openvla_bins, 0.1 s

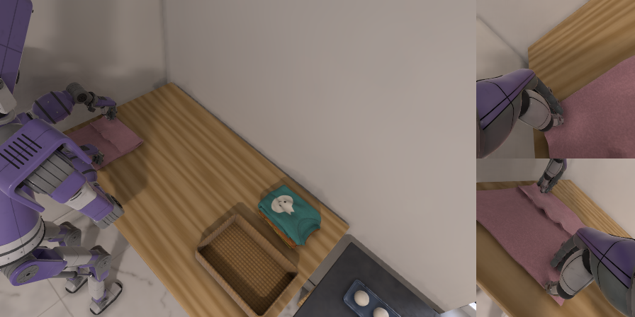R -626 20 1288, -13 62 77, 50 -64 59, 26, tips 15 26 124, 21 67 125, 4 67 125, -12 68 122. L -613 -198 1460, -13 62 77, -65 53 -54, 0, tips 15 -40 124, 21 -53 124, 4 -53 124, -12 -50 122. Base. Camera 1888, 13 -62 -77

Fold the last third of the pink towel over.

128 128 128 128 128 128 54 128 131 127 128 126 127 128 127 127 128 126 128 130 127 129 128 128 128 2 128 128 128 128 128 128 128 128 128 128 128 128 128 128 128
